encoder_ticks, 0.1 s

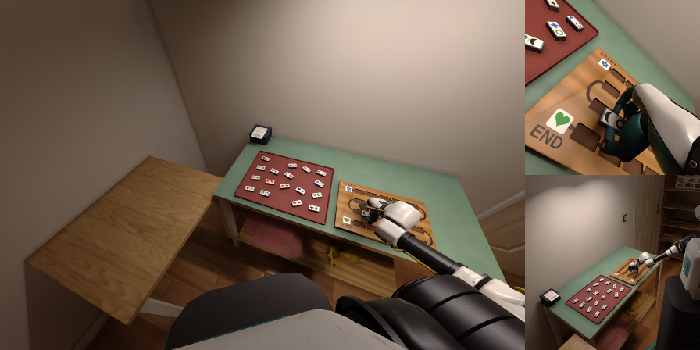R joints -31 58 98 18 -39 61, 329 -542 56, 0 0 -100, 87 -50 0, 13, tips 17 27 107, 17 66 108, 6 45 63, -10 43 56, -22 42 50. Torso joints 443. Base. Camera 61 -24 744, 65 -14 -75, -21 -98 -1
1700,2707,3163,2256,1608,2741,13,17,27,107,17,66,108,6,45,63,-10,43,56,-22,42,50,443,0,0,2048

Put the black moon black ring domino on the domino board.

1712,2700,3160,2263,1600,2726,0,17,32,105,19,58,105,6,45,63,-10,43,56,-22,42,50,443,-16,0,2015
